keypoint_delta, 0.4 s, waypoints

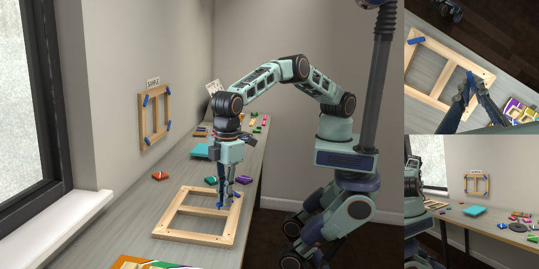R 72 450 876, 1 100 0, 55 -1 -84, 13. Base. Camera 1362, 0 28 96, 100 -1 0

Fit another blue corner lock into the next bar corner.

R500500500504499496497500505 B491541500
